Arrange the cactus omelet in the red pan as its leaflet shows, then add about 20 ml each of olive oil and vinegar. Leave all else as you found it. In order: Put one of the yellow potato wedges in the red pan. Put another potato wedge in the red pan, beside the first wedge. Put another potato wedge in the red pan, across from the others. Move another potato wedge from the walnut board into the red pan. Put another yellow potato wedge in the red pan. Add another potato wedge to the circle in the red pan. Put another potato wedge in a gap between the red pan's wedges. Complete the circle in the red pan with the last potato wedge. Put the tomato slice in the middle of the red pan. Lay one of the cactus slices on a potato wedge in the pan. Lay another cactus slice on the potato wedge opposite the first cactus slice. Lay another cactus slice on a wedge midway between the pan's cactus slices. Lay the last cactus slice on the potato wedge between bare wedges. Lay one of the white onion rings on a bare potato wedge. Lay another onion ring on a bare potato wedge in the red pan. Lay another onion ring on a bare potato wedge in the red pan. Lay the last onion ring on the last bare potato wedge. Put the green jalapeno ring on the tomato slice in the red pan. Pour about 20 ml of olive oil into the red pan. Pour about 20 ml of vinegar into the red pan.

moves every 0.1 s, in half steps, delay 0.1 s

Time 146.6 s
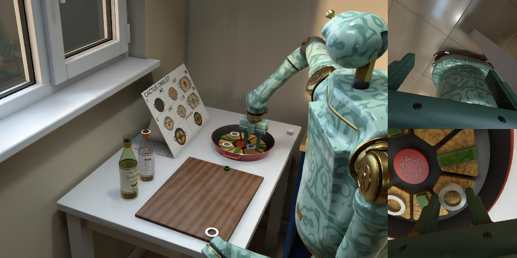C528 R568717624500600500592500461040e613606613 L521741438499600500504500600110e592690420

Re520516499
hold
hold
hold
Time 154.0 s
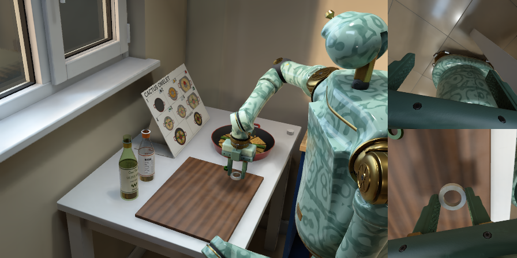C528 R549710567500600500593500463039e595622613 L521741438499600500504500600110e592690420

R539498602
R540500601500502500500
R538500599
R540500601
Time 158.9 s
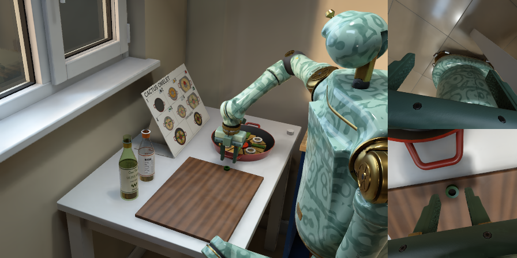C528 R541715590500600500593500463038e597620613 L521741438499600500504500600110e592690420

hold
hold
R498520499500498503500
R497538497
R498534499500498500500
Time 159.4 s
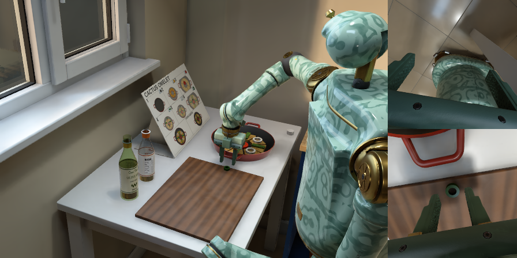C528 R540718589499600500593501463038e595622613 L521741438499600500504500600110e592690420

R500520500
R500508500
R503502500
hold
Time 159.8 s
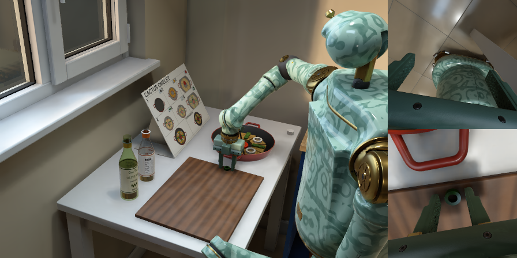C528 R540722589499600500593501464038e594623613 L521741438499600500504500600110e592690420

R500498500500500500482
hold
hold
R501500498
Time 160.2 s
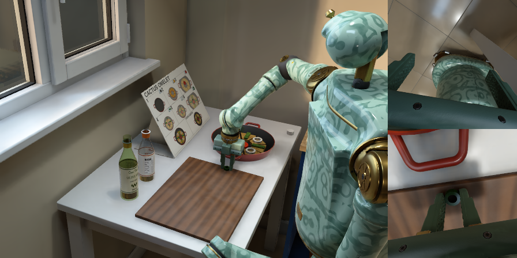C528 R540722589499600500593500464022e594623613 L521741438499600500504500600110e592690420

R501490498
R501472498
R502456507
R510448519
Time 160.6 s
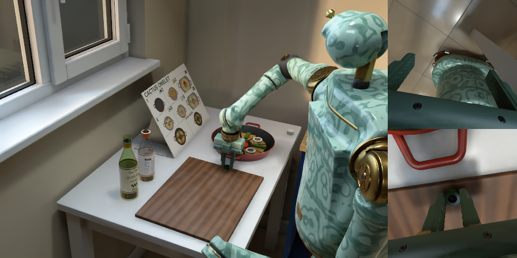C528 R540718589499600500593501464022e596621613 L521741438499600500504500600110e592690420

R518454540500502500500
R527464563
R534478580
R538490588
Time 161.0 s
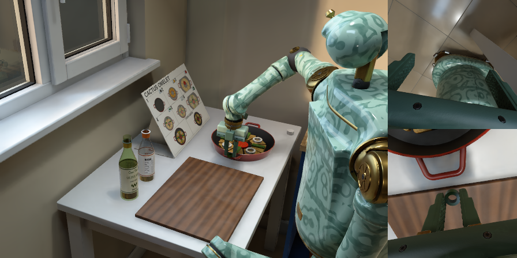C528 R546709603499600500593501463022e606613614 L521741438499600500504500600110e592690420

R538500588500502500500e534484500
R538506588e530494499
R538510588500502500500e515492497
R538514588e506494500
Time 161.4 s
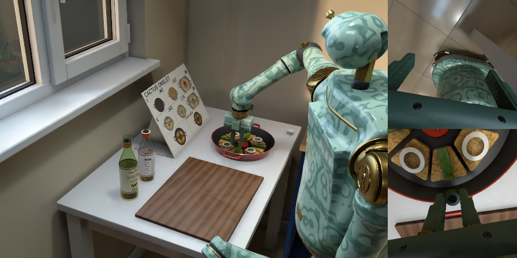C528 R553710620499600500593501462022e611610614 L521741438499600500504500600110e592690420

R537518582501502498500e499506502
R531520572
R524522558
R517522541
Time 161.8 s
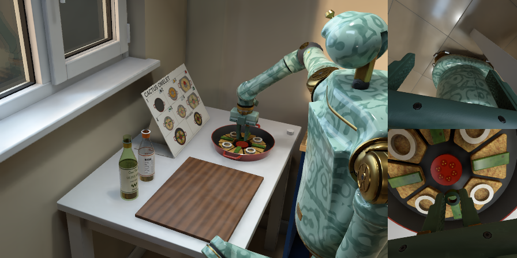C528 R560714637500600500592500461022e610612614 L521741438499600500504500600110e592690420

R509516523
R505506510
hold
hold
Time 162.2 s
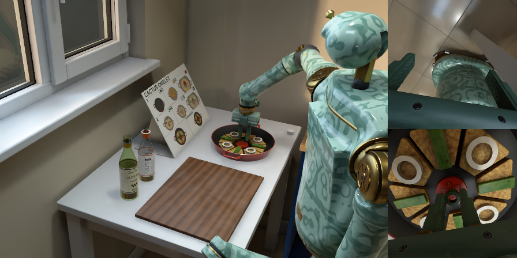C528 R562717642500600500592500461022e609613614 L521741438499600500504500600110e592690420

hold
R497504497500502500500
R494508495
R495514496
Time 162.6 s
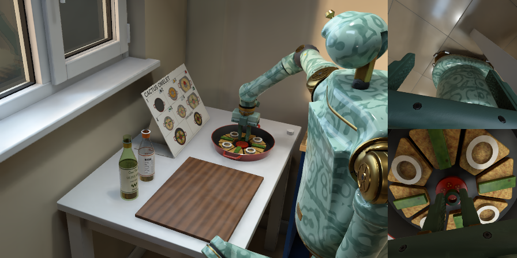C528 R561718641500600500592500460022e608614614 L521741438499600500504500600110e592690420

R498520499
R500518500
R501514498500500500510
hold
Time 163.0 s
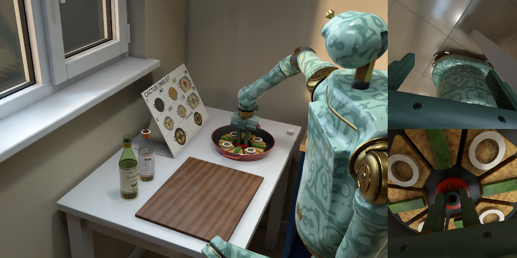C528 R561722641500600500592500460024e605616614 L521741438499600500504500600110e592690420

hold
hold
R500496500
R500482500
R501462498
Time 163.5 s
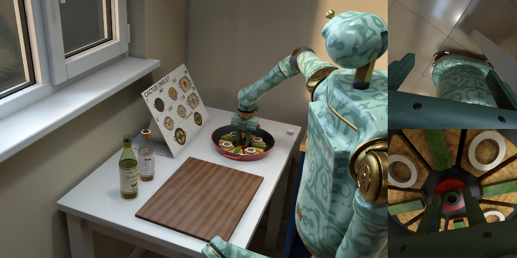C528 R561722641500600500592500460032e606615614 L521741438499600500504500600110e592690420

R503442497
R504426490
R507412474
R510406458
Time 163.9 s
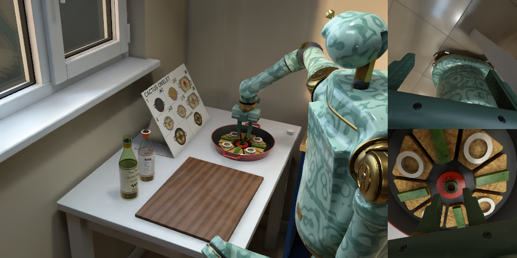C528 R561708639500600500592500460032e616607613 L521741438499600500504500600110e592690420

R517412441e565458483
R515422428500500500540
R489438430509492502540
R461452438519482503540
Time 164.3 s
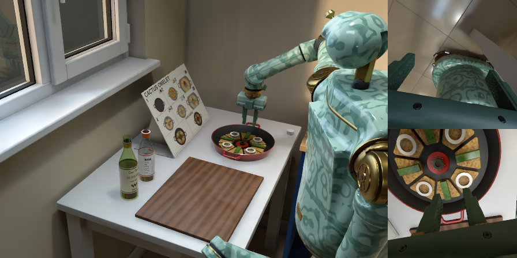C528 R564689626499600502592502461050e627599610 L522741438499600500504500600110e592690420

R440470432523478504540
R431484424523476504536
R428492424524476505500
R428498424524476505500
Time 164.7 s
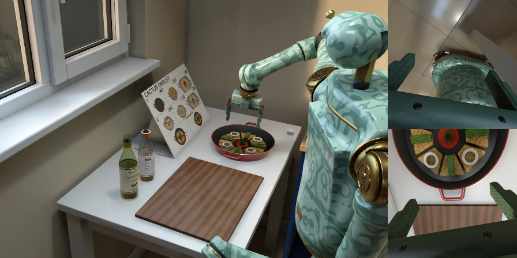C528 R551684611494598519597510478110e618602612 L521741438499600500504500600110e592690420

R426500423524476505500
R425500422524476505500
R425502422526476507500
R425504425526476507500
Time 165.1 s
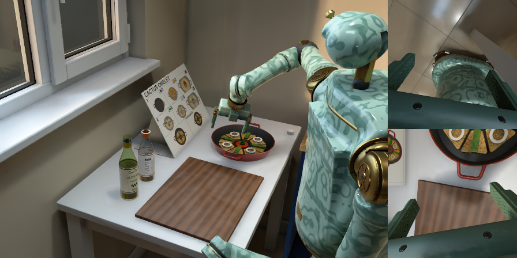C528 R532684592484591538599517502110e598617614 L521741438499600500504500600110e592690420

R425504425526476507500e392574472
R424504423526476507500e389566460
R422506425527474505500e393558450
R422508425527474505500
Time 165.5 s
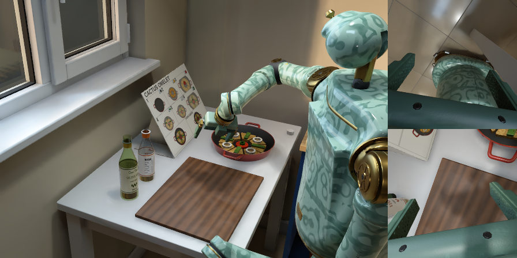C528 R518685577473583549596519521110e574632605 L521741438499600500504500600110e592690420

R424508426526476507500
R424508426526476507500
R421510426524476505500
R420510428524476505500
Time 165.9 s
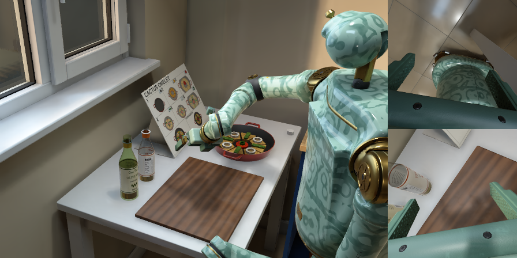C528 R500686560460570558589517542110e555641590 L521741438499600500504500600110e592690420

R420512431526476507500
R417514431526474507500
R415518437526474504500
R415520442524474505500
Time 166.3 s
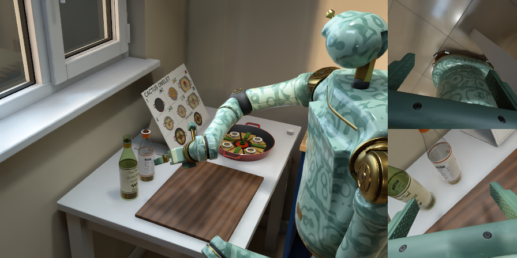C528 R482689545446557562580510560110e543646572 L521741438499600500504500600110e592690420

R420520455522478506500
R430520471517480504500
R447518491514484502500e479486469
R464514505510488501500
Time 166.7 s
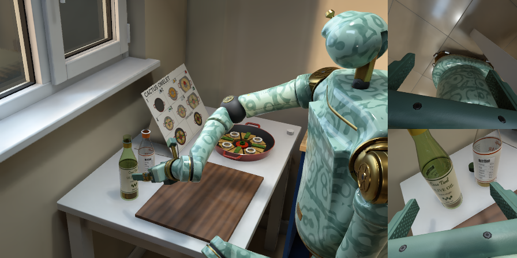C528 R464694535434543562569501573110e537644559 L521741438499600500504500600110e592690420

R479510509504494501500
hold
hold
hold
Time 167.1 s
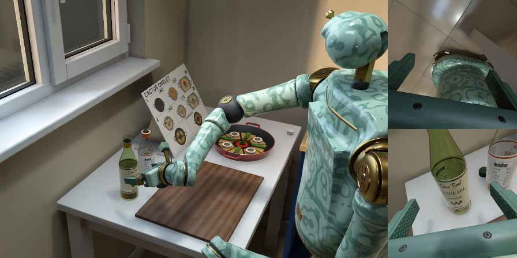C528 R461695536432542561567500574110e536643559 L521741438499600500504500600110e592690420

hold
hold
R502500501
hold
R502500501
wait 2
R487508512
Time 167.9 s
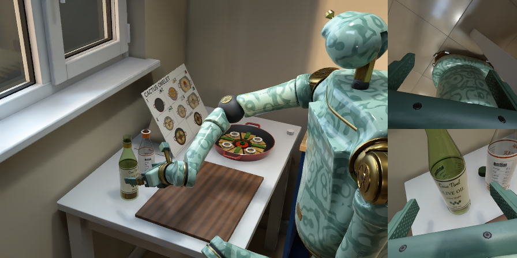C528 R462695537432542561567500574110e536643559 L521741438499600500504500600110e592690420

R471520528
R459528538500498500500
R452532543500498500484
R456530539
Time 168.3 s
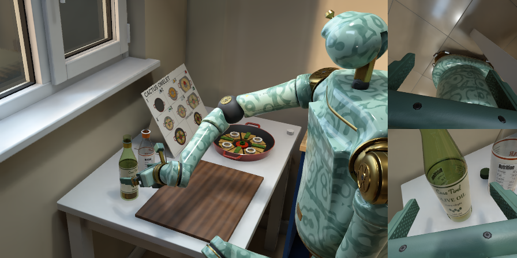C528 R454700543432542561567500574109e535643556 L521741438499600500504500600110e592690420

R465524531498498499485
R476516522
R484510515
R493506508
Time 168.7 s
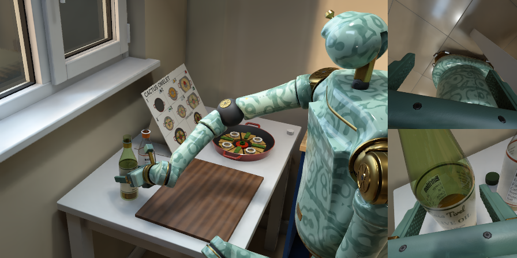C528 R447705549432542560566500575080e535644553 L521741438499600500504500600110e592690420

hold
hold
R500498500500500500460
R500498500500500500460
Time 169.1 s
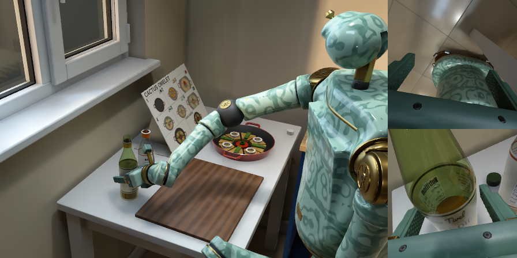C528 R447706550432543560566500575079e535645553 L521741438499600500504500600110e592690420

R501498498500500500460
R503498500500500500490
R502498501500500500490
R500498500500500500490
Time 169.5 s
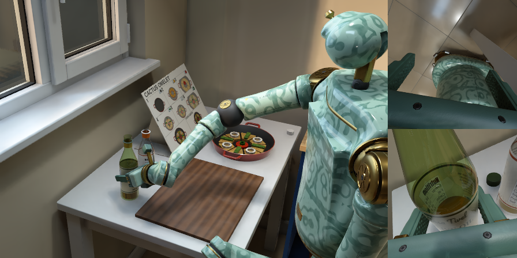C528 R447705550432543560566500575063e535644553 L521741438499600500504500600110e592690420

hold
hold
hold
hold
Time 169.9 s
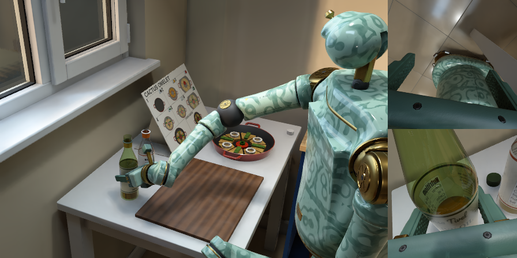C528 R447705550432543560566500575063e535645553 L521741438499600500504500600110e592690420

hold
hold
R501498498
hold
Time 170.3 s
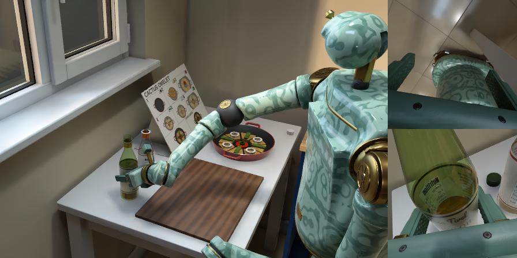C528 R447705550432543560566500575063e535645553 L521741438499600500504500600110e592690420

hold
R506486500
R514472502502502501500
R532464506502506501500
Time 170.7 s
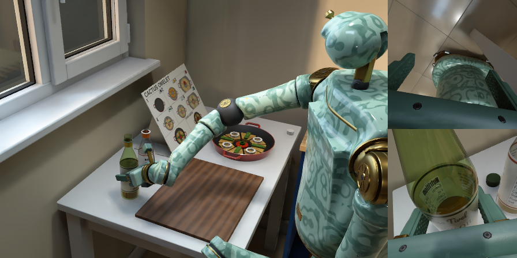C528 R448703550432542560566500575063e535643556 L521741438500600500504500600110e592690420

R552462510500512500500e507484543
R576460519500520500500e515490550
R595462524502526501500e525504553
R606466528502528501500
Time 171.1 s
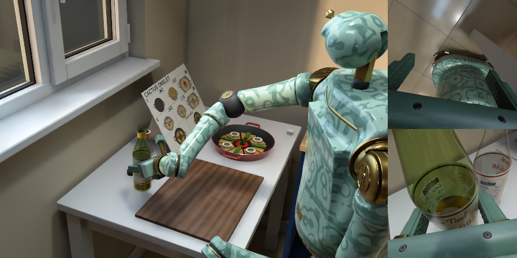C528 R464695553440543568575500566063e539642567 L521741438500600500504500600110e592690420

R609470530502528501500
R610472532502530501500
R601476530502528501500e543536532
R581482523502520501500e502472525
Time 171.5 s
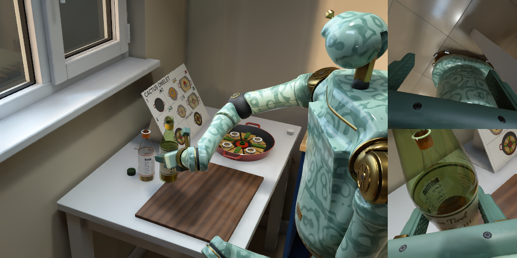C528 R487689560455543578587500550063e548649577 L521741438500600500504500600110e592690420

R558490519502516501500e463410513
R551490520501516498500e456400502
R553490522500518497500e467418495
R570490526498520496500e473414495
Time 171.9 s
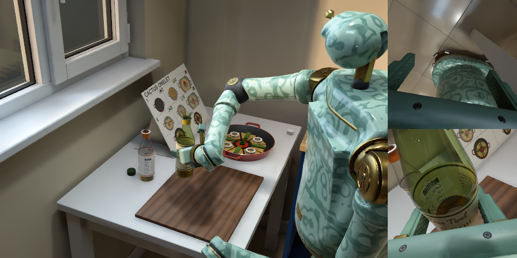C528 R501687564464542583592500539063e542631579 L521741438499600500504500600110e592690420

R595486534498526490500e475404489
R609486539496530483500e489412498
R611488540494530476500
R607492542491528474500
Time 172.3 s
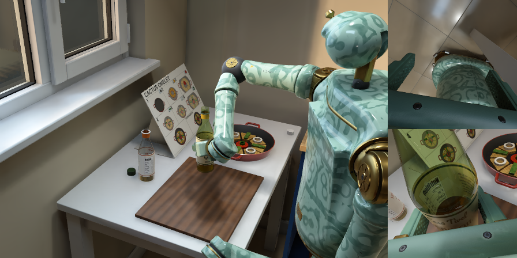C528 R521685571483548586597490524063e540614581 L521741438499600500504500600110e592690420

R602496541490526472500
R595500537490524472500
R587502533488524471500e552504556
R582506534485522471500
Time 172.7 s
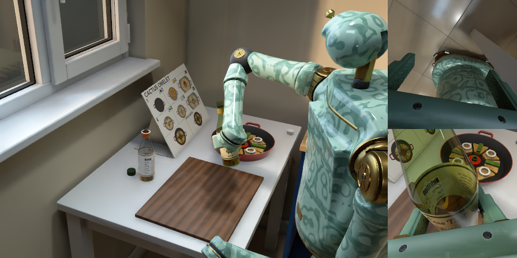C528 R541685580509556582596472508063e550612592 L521741438499600500504500600110e592690420

R578508536482520471500
R570510532482518471500
R566512528482516471500
R559514527481514473500
